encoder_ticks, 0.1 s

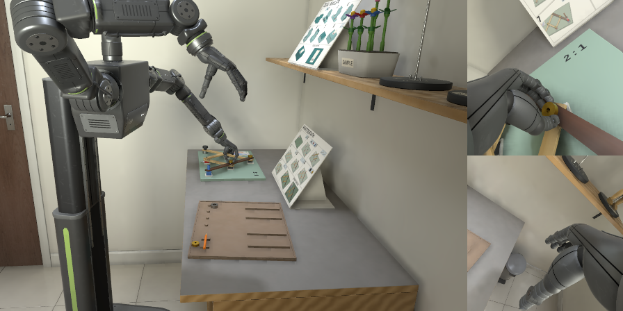R joints -2 123 23 116 -74 62 -141, 454 -305 526, 0 0 -100, 100 0 0, 81, tips 13 -10 103, 18 89 104, 3 90 105, -11 90 102, -24 88 86. L joints 49 85 -100 79 34 -8 74, 391 595 62, 0 0 -100, -93 -37 0, 18, tips 14 -23 104, 20 -53 105, 5 -53 105, -8 -35 48, -18 -34 43. Torso joints 860. Base. Camera 565 -1196 657, -8 95 -30, 99 10 3
2029,3443,2311,3370,1203,2754,449,81,13,-10,103,18,89,104,3,90,105,-11,90,102,-24,88,86,2611,3010,913,2946,2437,1953,2885,18,14,-23,104,20,-53,105,5,-53,105,-8,-35,48,-18,-34,43,860,0,0,2048

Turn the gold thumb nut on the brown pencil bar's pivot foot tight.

2030,3443,2312,3370,1203,2754,449,81,13,-10,103,18,89,104,3,90,105,-11,90,102,-24,88,86,2560,3013,975,2976,2343,1877,3035,20,14,-22,104,19,-55,105,5,-55,105,-9,-34,49,-18,-34,43,860,0,0,2048
